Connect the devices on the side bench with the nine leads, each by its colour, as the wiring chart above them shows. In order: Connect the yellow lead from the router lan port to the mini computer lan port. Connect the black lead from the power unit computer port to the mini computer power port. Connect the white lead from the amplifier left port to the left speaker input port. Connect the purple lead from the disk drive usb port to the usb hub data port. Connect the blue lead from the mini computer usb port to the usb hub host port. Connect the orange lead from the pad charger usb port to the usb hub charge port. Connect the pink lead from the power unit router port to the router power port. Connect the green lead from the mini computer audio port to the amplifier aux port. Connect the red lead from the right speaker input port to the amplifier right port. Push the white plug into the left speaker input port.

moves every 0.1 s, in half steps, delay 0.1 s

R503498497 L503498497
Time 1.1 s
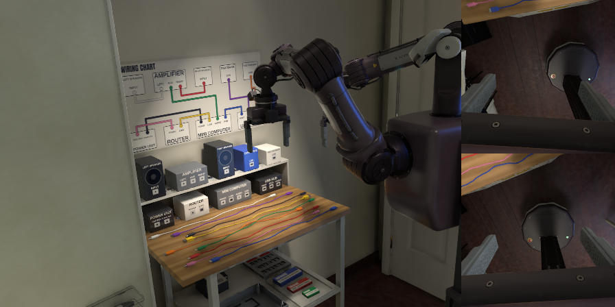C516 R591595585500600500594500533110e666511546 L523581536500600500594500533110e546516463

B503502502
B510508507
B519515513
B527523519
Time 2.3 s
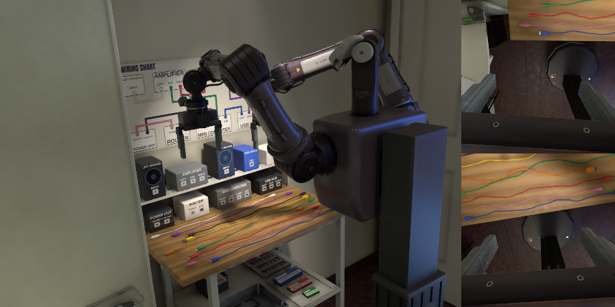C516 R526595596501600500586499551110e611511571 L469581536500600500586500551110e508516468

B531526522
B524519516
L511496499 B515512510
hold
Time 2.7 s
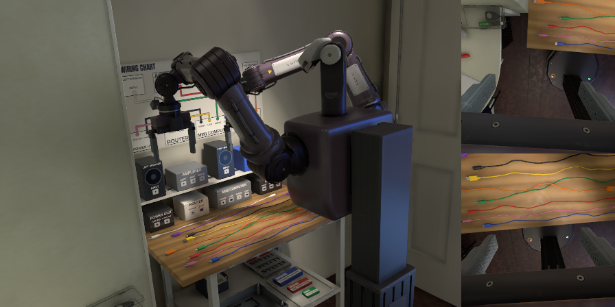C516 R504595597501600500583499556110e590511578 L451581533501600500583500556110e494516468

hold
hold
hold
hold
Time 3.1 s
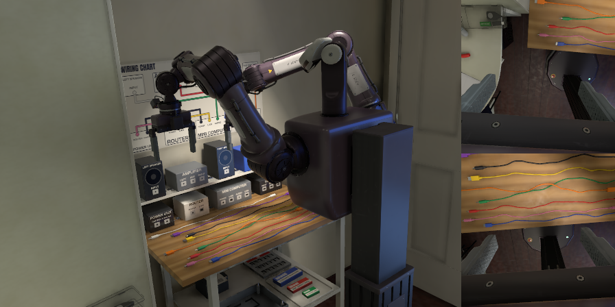C516 R505594597500600500583500556110e588511579 L453580533500600500583500556110e492516468

hold
hold
hold
hold
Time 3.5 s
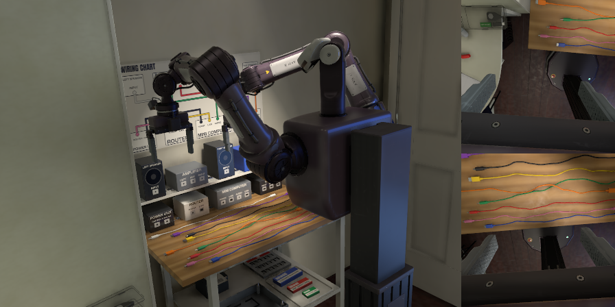C516 R503595597501600500583499556110e586511579 L451581533501600500583500556110e492516469

hold
hold
R500494500e494496501 L500494500e496492505
R500482500e494484501 L500482500e497482504
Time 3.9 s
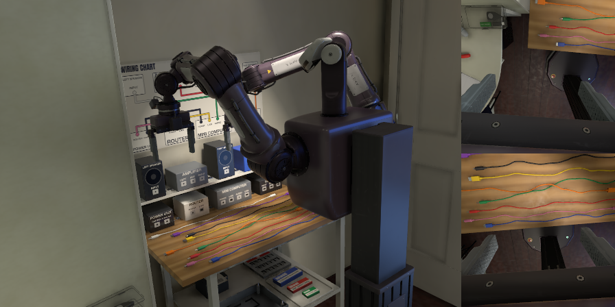C516 R504594597500600500583500556110e587511579 L452581533500600500583500556110e492516468

R504470498e496472500 L504468498e497470504
R506458499e497464499 L506458499e498462505
R506448499e497460499 L506448499e502454508
R504448500e497460499 L504446500e503454510
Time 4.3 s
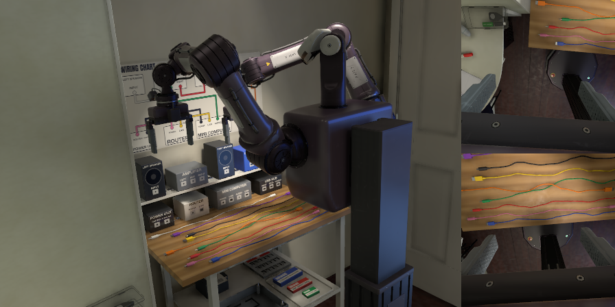C516 R504587597500600500583500556110e587505578 L451573533500600500583500556110e492510469

R502454499e496462500 L504454498e499458507
R502460499e494464501 L502460499e497460504
R502460499e496462500 L502460499e497460504
R504462500e494462501 L504462500e495460503
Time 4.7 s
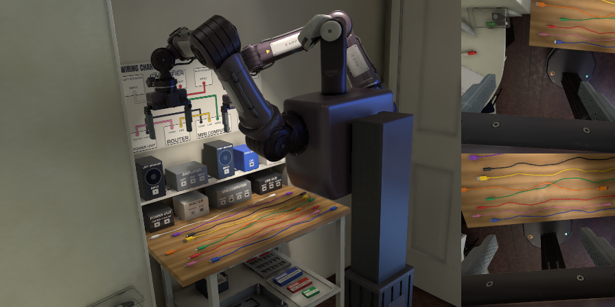C516 R504576597500600500583500556110e587496578 L451563533500600500583500556110e493500469

R506458499e496462502 L506458499e497460504
R505460497e495464503 L506460499e497460504
R504462498e494464501 L504462498e496462505
R504462500e493464499 L502460499e496460505
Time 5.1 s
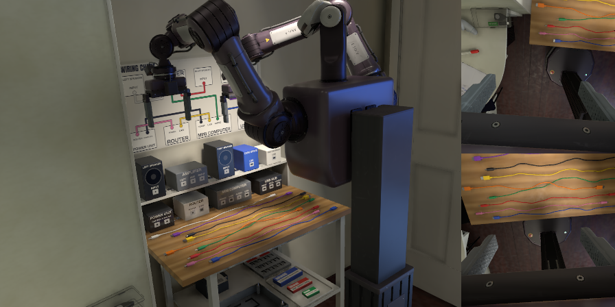C516 R504568597500600500583500556110e587487578 L452554533500600500583500556110e493491469

R503460501e494462501 L502458499e497460504
R502460499e494462501 L504460500e497460504
R504460498e494462501 L504460500e497460504
R506464499e495462503 L504464500e494462501
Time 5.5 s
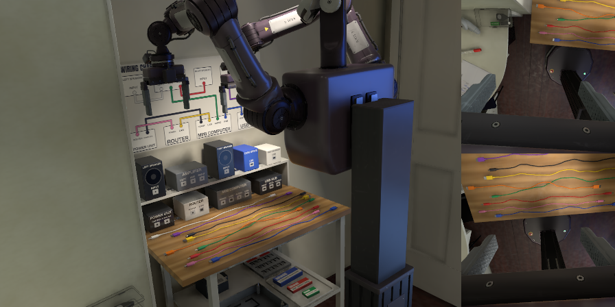C516 R504559597501600500583500556110e587478578 L451546533500600500583500556110e493482469

R504474500e494468505 L505474497e490468498
R504488500e493484504 L505486497e491484500
R504496498 Le496496505
L503498501
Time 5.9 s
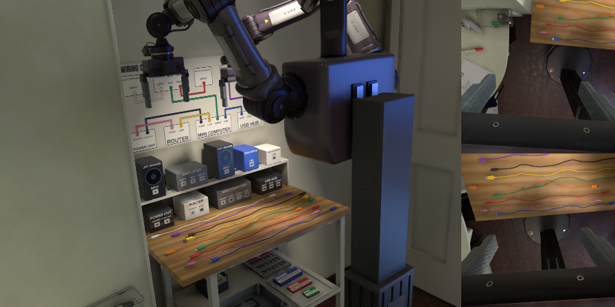C516 R504555597500600500583500556110e587471579 L452541533500600500583500556110e492476468

hold
hold
hold
E488503
E462509
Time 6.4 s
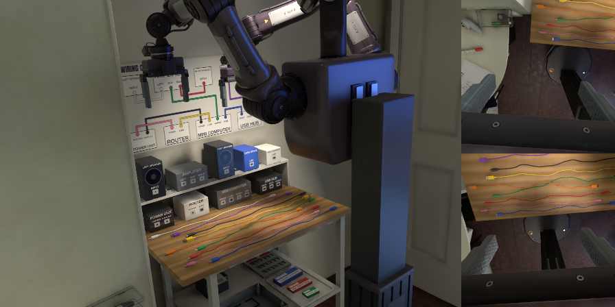C516 R504555597500600500583500556110e587471579 L451541533500600500583500556110e492476468

E430517
E408523
E406523
E425519
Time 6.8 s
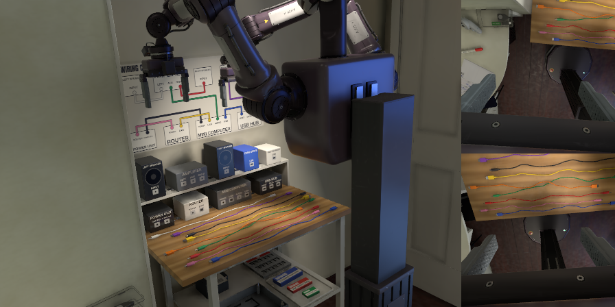C516 R504555597500600500583500556110e587471579 L451541533500600500583500556110e492476468

hold
hold
hold
hold
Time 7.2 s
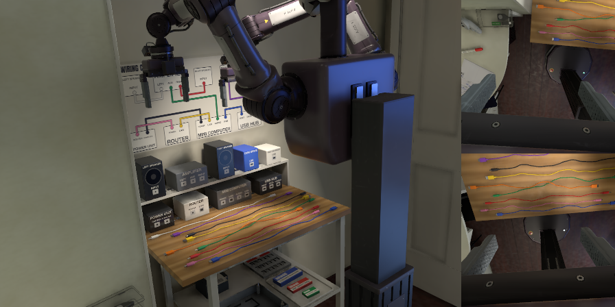C516 R504555597500600500583500556110e587471579 L451541533500600500583500556110e492476468

hold
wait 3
R502500497
R501504491497500501500
R498510484493502503500
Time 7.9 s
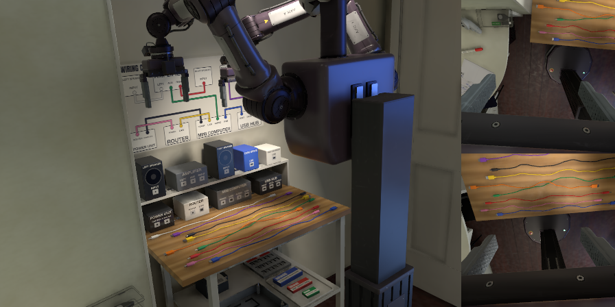C516 R504555597500600500583500556110e587471579 L451541533500600500583500556110e492476468

R497512479491504503500
R496516473486504503500
R493518467483504503500
R492520458482506505500
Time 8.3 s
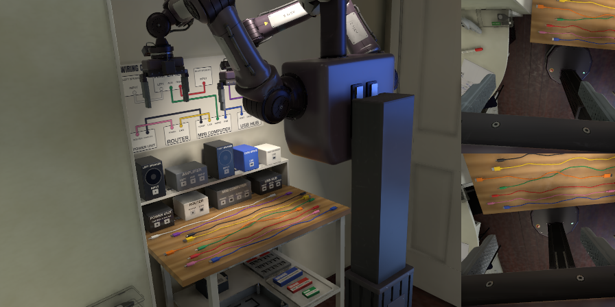C516 R502558592498600491584506553110e586472583 L451541533500600500583500556110e492476469

R490518450481506504500
R489516445476508503500 L504498498
R488514439471510504500
R488510435468512505500e499532555
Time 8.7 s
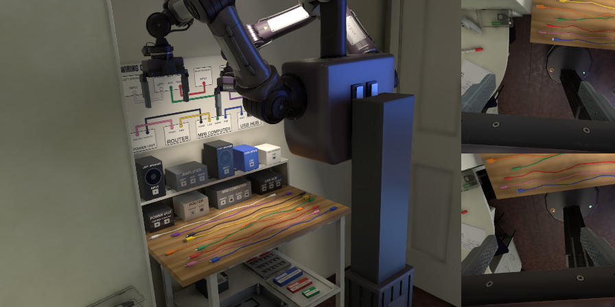C516 R499563580495597474587517546110e586477593 L451541533500600500583500556110e492476468

R488502435465514506500
R488492432463516504500
R488484432460520502500
R488476435457522503500
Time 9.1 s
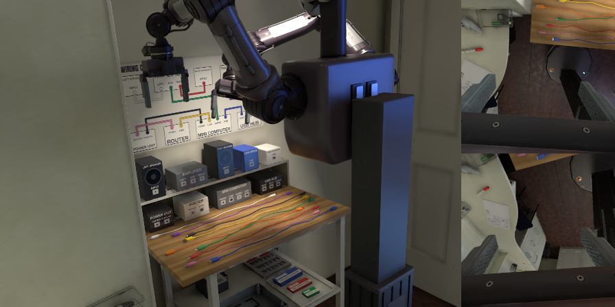C516 R495563565488586451591530530110e586485605 L451541533500600500583500556110e492476468

R487468441455522503500
R482460447452524504500
R481456453450526503500
R480454462450528503500
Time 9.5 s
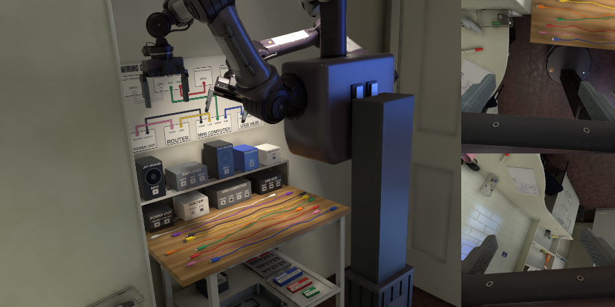C516 R491555553475564427593536500110e588499619 L451541533500600500583500556110e492476468

R475454469447532503500
R471454478445534507500
R469454489445536507500
R468452501442540504500
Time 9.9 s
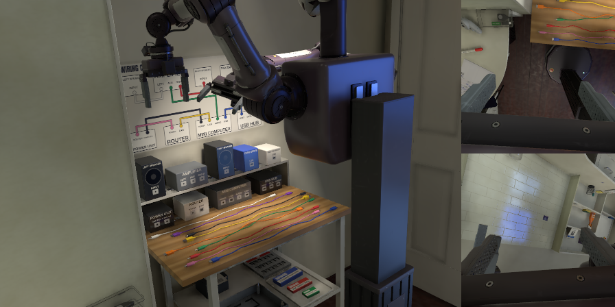C516 R484545547454530416588531463110e591518630 L451541533500600500583500556110e492476468

R471452514437544504500
R476454532435546500500
R482458553432548498500
R490466573423550492500
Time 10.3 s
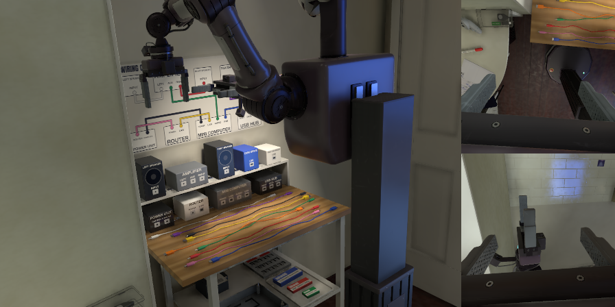C516 R477535552427492432568504427110e596539634 L451541533500600500583500556110e492476468

R500478589413548486500
R509494602402544481500
R520514614391542480500e533586479
R530536621378540481500e535582473
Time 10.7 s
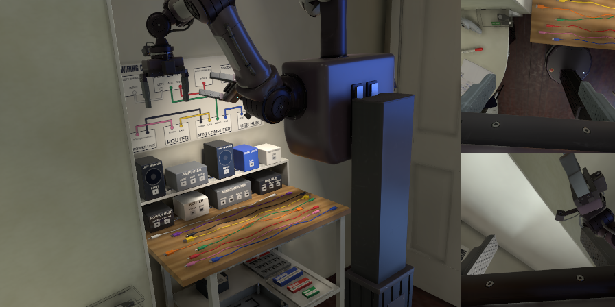C516 R477532573407472477536441427110e603560632 L451541533500600500583500556110e492476468

R540560623369536484500e535580466
R550582620367536490500e536576461
R555598612375538496500e533572457
R558608604386542501500e533566455
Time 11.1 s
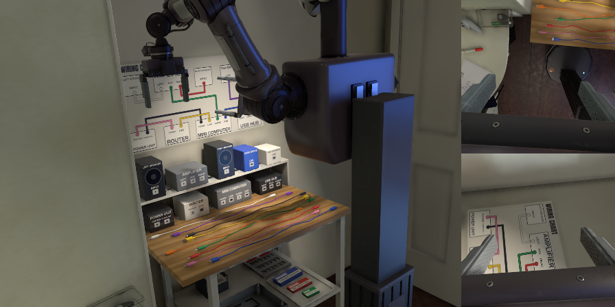C516 R486547601405487529515401506110e612577625 L451541533500600500583500556110e492476468

R560614593398544504500e531558453
R563620585412544506500e532552452
R567622576422544505500e533546450
R570620564432544505500e533542450
